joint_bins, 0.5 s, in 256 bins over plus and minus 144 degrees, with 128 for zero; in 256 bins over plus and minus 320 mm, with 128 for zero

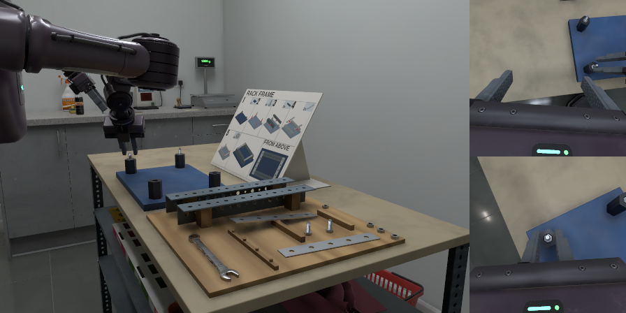R joints 83 -7 -92 87 -55 -20 -73, 400 270 90, 21 53 -82, 93 -37 0, 22. L joints 68 130 -61 135 -52 16 -81, 358 433 217, 56 -11 -82, -20 -98 0, 110. Torso joints 722. Base. Camera 162 -903 309, 45 87 -20, 89 -46 -1

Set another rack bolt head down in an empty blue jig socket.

130 140 132 141 122 125 138 51 128 128 128 128 128 128 128 255 128 128 128 128
